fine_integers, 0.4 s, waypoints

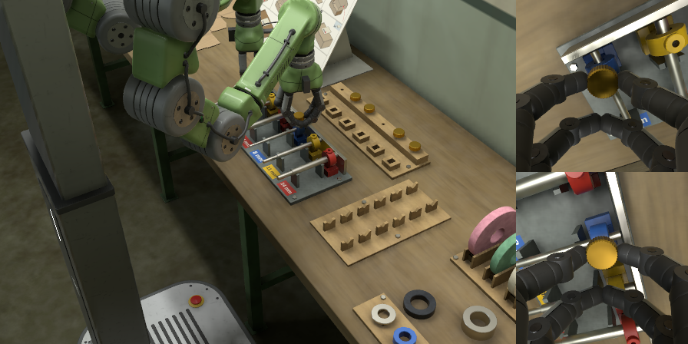R 399 -56 87, 0 -1 -100, 96 -27 0, 20, tips 17 -17 146, 18 18 147, -18 5 142, -18 -5 142. L 388 162 88, -1 0 -100, -45 -89 0, 20, tips 20 18 146, 18 -18 146, -18 -6 142, -18 5 142. Base. Camera -245 -1126 1001, 34 68 -65, 88 -48 -4
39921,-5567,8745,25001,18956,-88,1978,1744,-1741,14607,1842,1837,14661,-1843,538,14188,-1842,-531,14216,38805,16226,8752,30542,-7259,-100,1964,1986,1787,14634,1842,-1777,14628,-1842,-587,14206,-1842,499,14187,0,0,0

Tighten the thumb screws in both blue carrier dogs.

39959,-5583,8847,25082,18867,-71,2650,1738,-2125,14551,1842,2257,14616,-1842,912,14142,-1842,-907,14171,38794,16169,8718,30565,-7216,-51,2626,1996,2125,14584,1842,-2170,14665,-1842,-957,14255,-1842,818,14149,36,-17,-1
